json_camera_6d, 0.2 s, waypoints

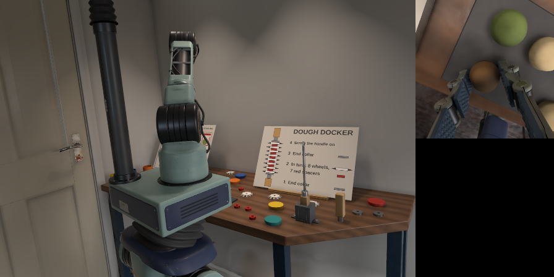R -71 241 1243, 8 98 17, 100 -9 3, 40. Base. Camera 472, -8 -98 -17
{"arm": {"position": [-0.071, 0.241, 1.243], "rotation": [-0.048, -0.169, 0.984, 0.995, -0.090, 0.033], "gripper": 0.040}, "base": [0.000, 0.000, 0.000]}

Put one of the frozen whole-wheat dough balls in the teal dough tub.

{"arm": {"position": [-0.072, 0.230, 1.242], "rotation": [-0.047, -0.169, 0.984, 0.995, -0.089, 0.032], "gripper": 0.040}, "base": [0.000, 0.000, 0.000]}
